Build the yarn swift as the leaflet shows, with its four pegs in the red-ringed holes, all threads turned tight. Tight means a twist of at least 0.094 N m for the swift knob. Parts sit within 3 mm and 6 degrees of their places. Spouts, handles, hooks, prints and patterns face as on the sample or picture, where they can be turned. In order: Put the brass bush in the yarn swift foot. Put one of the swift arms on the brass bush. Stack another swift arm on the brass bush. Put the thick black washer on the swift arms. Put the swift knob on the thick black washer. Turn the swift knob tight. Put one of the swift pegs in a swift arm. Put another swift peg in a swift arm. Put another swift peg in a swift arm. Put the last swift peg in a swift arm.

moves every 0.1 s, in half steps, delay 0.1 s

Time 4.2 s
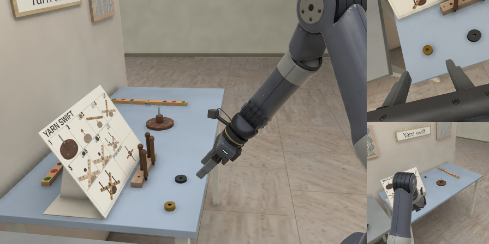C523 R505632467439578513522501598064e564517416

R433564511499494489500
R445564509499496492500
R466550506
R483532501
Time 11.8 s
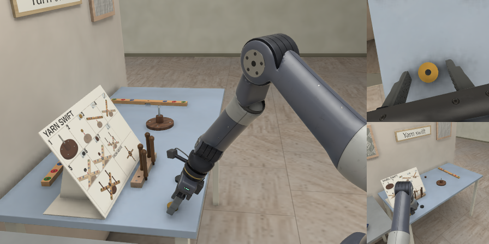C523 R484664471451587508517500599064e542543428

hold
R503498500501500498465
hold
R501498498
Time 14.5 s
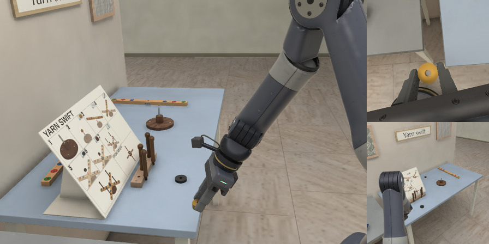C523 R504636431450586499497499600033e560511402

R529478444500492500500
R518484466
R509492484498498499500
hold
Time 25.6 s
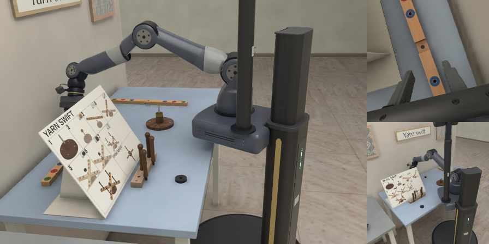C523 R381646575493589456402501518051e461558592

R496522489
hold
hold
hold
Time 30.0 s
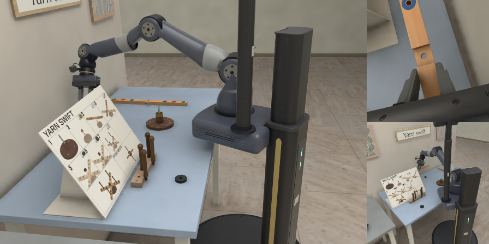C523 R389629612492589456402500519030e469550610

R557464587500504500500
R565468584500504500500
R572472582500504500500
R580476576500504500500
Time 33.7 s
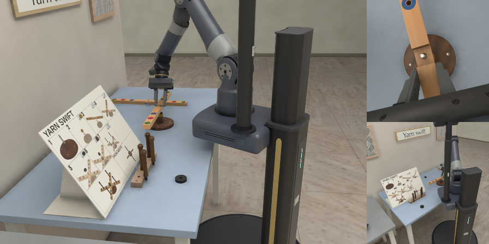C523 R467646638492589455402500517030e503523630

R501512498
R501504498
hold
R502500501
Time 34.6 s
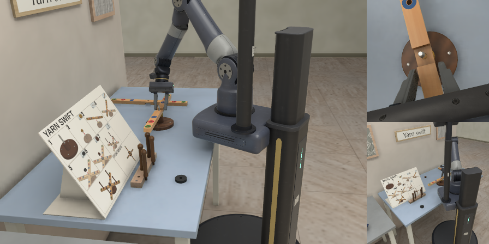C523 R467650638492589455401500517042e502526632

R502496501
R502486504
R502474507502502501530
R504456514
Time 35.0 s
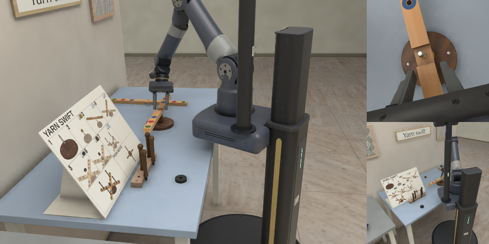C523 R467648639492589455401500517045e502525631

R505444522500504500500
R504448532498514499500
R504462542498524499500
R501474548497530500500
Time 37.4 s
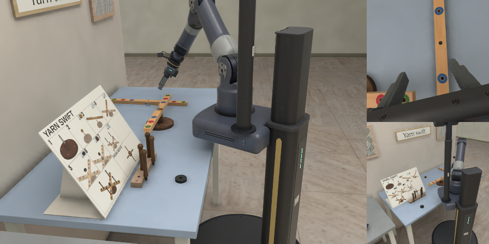C523 R464641699446584496502506600075e518531648

R489540535499524502500
R488536524500516500500
R489526509
R494514500502502501500
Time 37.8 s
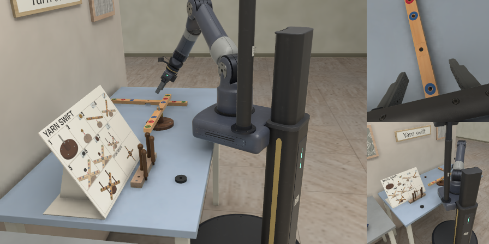C523 R461649708446584505520507598075e516538652

hold
hold
R501498498
R500500500
R497508500
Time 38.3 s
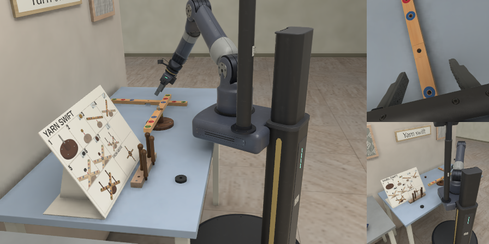C523 R460651708445584506521507598075e515540653

R494518500
R489528501
R486534501
R487534502
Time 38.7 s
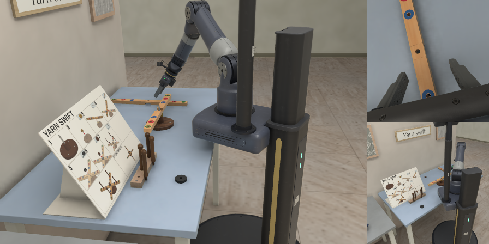C523 R459655708445583506521507597075e514543654

R490528502
R493522502
R496518499500500500460
R497508500503500500460
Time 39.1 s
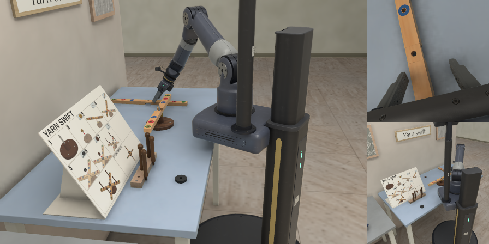C523 R456662709445584506521507598075e511548656

R500504503504500498460
R502502504507500498460
R503502505508500499460
R503500505507500498460
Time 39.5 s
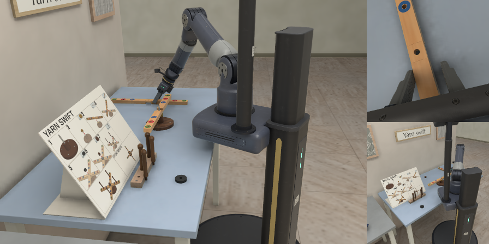C523 R456664710446584508521504598042e510549657

R502500504504500498467
R500500500503500500500
hold
hold
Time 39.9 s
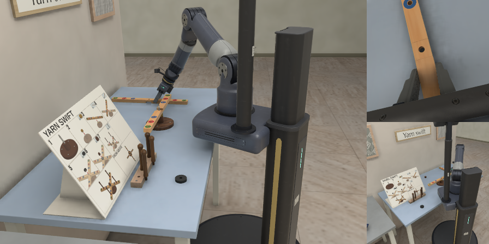C523 R456664711447584511521500598030e510549656

R501488498
R501474498
R503454497
R504440493
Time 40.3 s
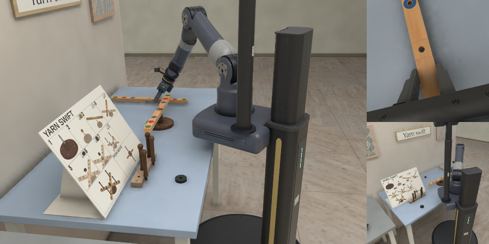C523 R456662711447584511521500598030e510547656

R508428475
R512420455
R516424435
R520432420499498502500
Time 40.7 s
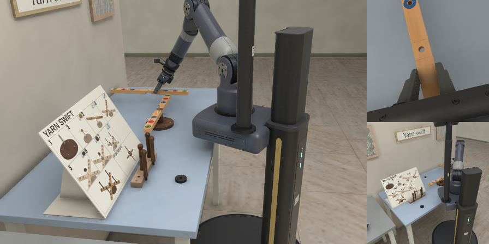C523 R458645704447584512521500598030e514530645

R524442410
R525452406500498500500
R524460403
R524464403500498500500
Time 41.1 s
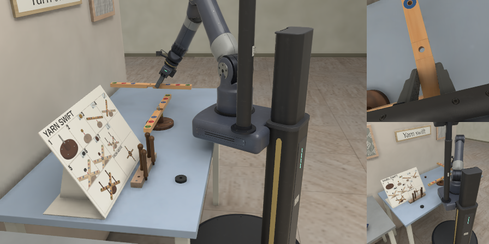C523 R462635687447584511520500598030e518519635

R523470402
R525476398499498502500
R527482397
R527486397500498500500
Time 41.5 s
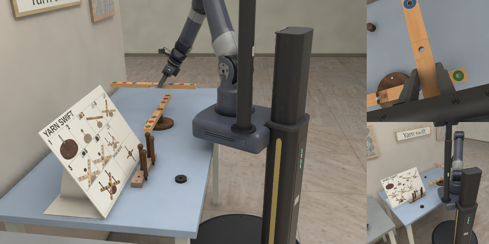C523 R467628665446584511519500598030e523509620

R523494399500496500500
R523502402
R521512413
R518522426
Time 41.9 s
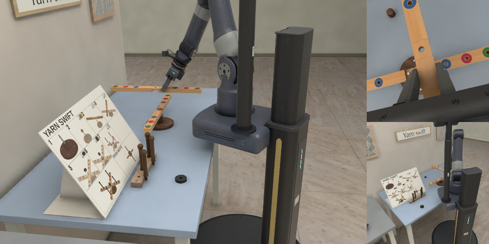C523 R472627643446584510518499598030e527503607

R513530448
R509532471
R506528487
R503518497
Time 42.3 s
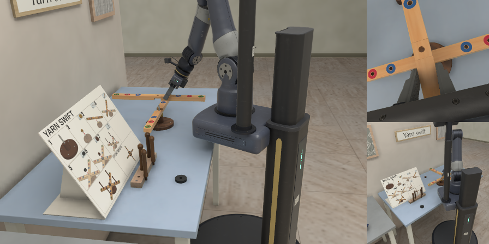C523 R475633631446584510518500598030e524503607

R502508501
hold
hold
hold
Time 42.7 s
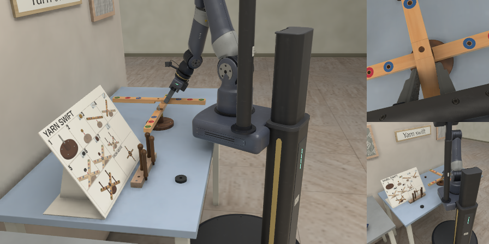C523 R475636630446584510517500598030e521505610

R500504500
R500512500
R500520500
R500522500
R500526500
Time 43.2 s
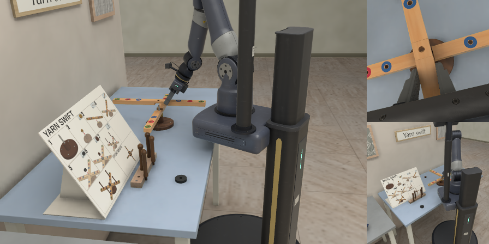C523 R475638631446584510518500598030e518507612

R500532500
R500534500
R503530500
R500526500
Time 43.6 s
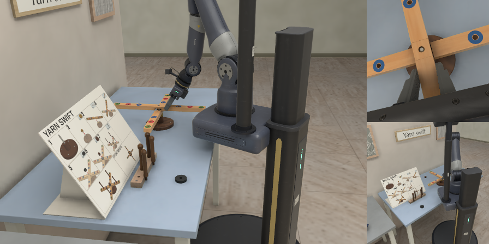C523 R475645630445583510517500598030e512512619

R500514500
hold
hold
hold
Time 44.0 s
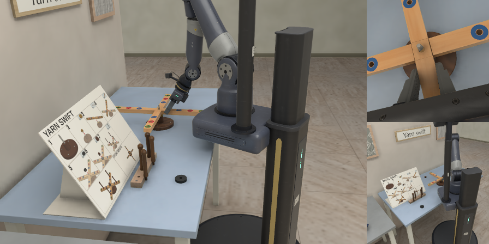C523 R475649631446584510518500598030e508516623

R500500500500500500515
hold
hold
hold
R506492500
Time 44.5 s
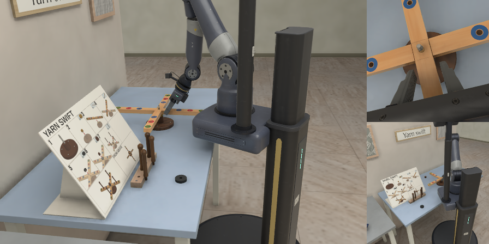C523 R475649631446584510518500598045e508516623

R510480498
R515464494500498500517
R519446490
R516432474500494500500
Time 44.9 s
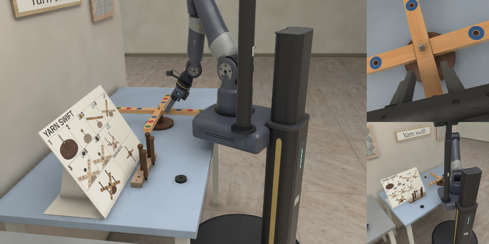C523 R476645630446584510517500599051e513512619

R507428451500486500500
R500434429498478499500
R495442412498472499500
R494452401500466497500
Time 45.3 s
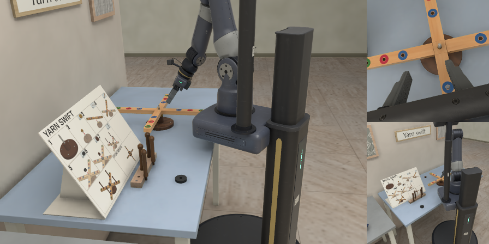C523 R478630620446584504507500600062e528501600

R497462395500462497500
R500472395498462499500
R501480393497460497500
R502486395498460496500
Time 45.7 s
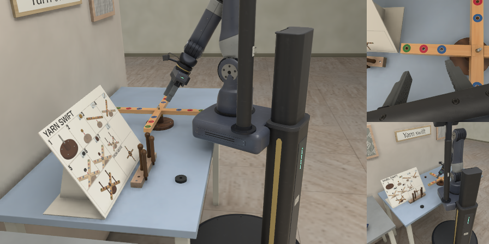C523 R477621598448585491481499598062e542497585

R504492399500462497500
R507498399500460497500
R507502401500460497500
R509506403500460497500
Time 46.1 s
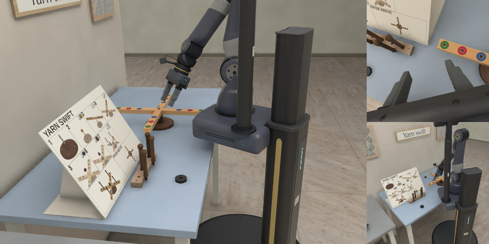C523 R478620576455586477453499588062e547497582

R512510403500460497500
R513514404498460496500
R515518405500460497500
R516524406500460497500
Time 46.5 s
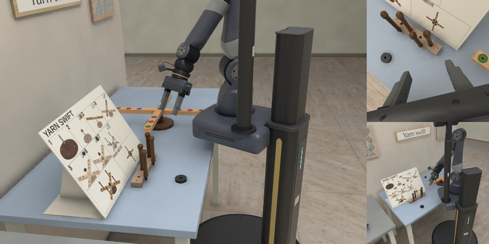C523 R480622555465587466430499571062e541497582

R519532406501460496500
R519538409503462497500
R524546410501460498500
R528558414501460498500
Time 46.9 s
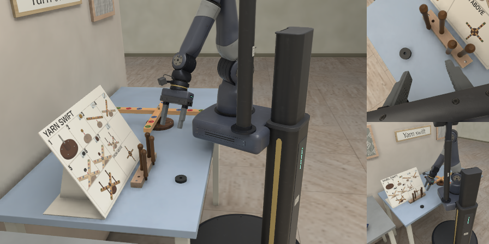C523 R484628535477589460412500548062e528499573

R530568421501464498500
R528574432501470498500
R524574447501478498500
R517564465500486500500
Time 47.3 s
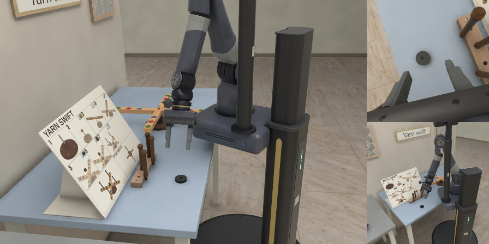C523 R490642518489590457403500524062e513508556

R507542482500494500500
R501522496
R500508500
hold
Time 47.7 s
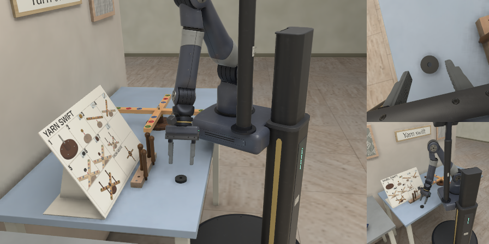C523 R491652512492590457401500517062e505516545

hold
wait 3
R502500504
hold
hold
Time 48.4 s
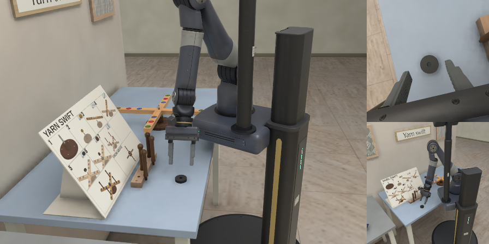C523 R491652512492590457402500517062e505516545

hold
R500508497
R500518494
R499530492
R498536490
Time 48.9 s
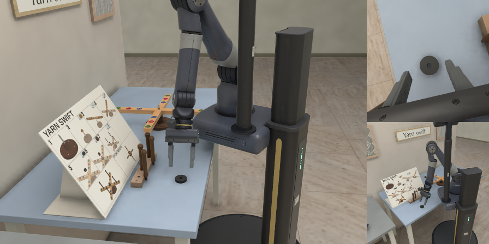C523 R491655511492590457402500517062e503518544

R498534490
R501528493
R500524494
R498520496
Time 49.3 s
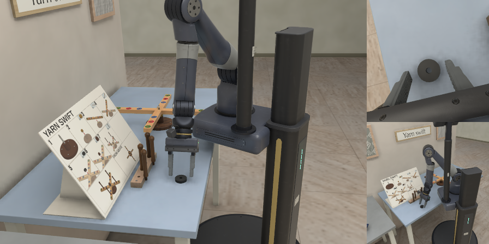C523 R491663509492590457402500517062e499525538

hold
hold
hold
R502500501500500500475
hold
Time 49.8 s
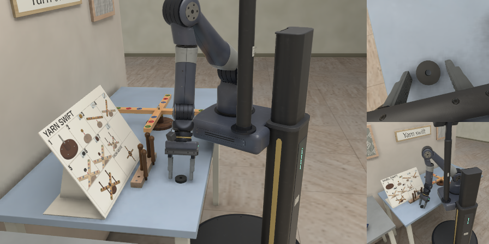C523 R491665509492590457402500517062e497528536

hold
hold
hold
hold
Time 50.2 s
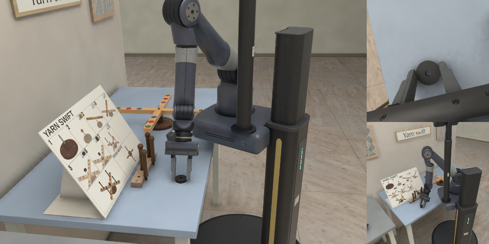C523 R491665509492590457402500517040e497528536

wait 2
R502486501500500500505
R500470503
R497448513500502500500
R491432526498508499500
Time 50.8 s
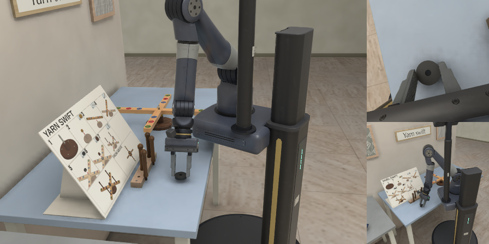C523 R490660509492590457402500517040e499525537

R483422548500514500500
R477424567500518500500
R473428582500522500500
R472438589500524500500
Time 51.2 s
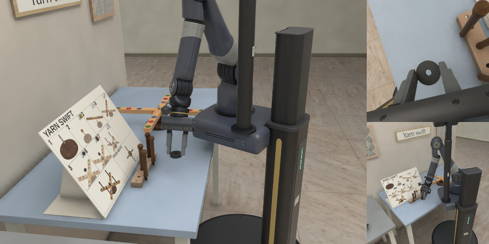C523 R486644521488590457404500528040e508511554

R473446595500526500500
R473452597500526500500
R473460600502526501500
R474464606502526501500
